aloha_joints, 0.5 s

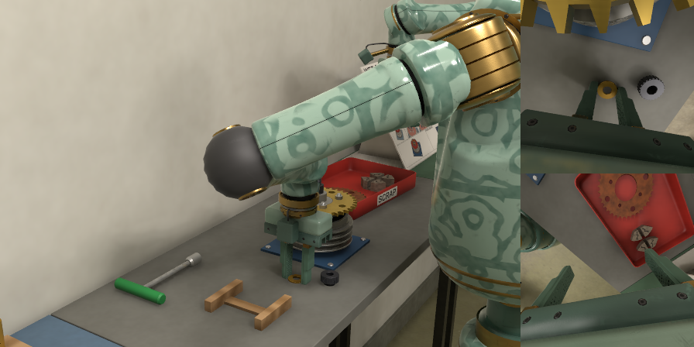R joints 88 70 -84 129 124 -111 35, 357 -295 1052, 0 0 -100, 87 -50 0, 110. L joints 67 40 -99 115 85 -91 18, 347 149 853, 1 0 -100, -100 1 -1, 29. Torso joints 388. Base. Camera -196 1081 1402, 53 -79 -32, -83 -56 0
[1.170, 0.690, -1.721, 2.008, 1.488, -1.594, 0.312, 0.26, 1.532, 1.229, -1.459, 2.254, 2.168, -1.939, 0.605, 1.00, 0.388, 0.000, 0.000, 0.000]

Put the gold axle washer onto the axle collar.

[1.390, 0.607, -1.685, 2.093, 1.780, -1.752, 0.483, 0.22, 1.531, 1.229, -1.459, 2.254, 2.167, -1.939, 0.604, 1.00, 0.388, 0.000, 0.000, 0.000]
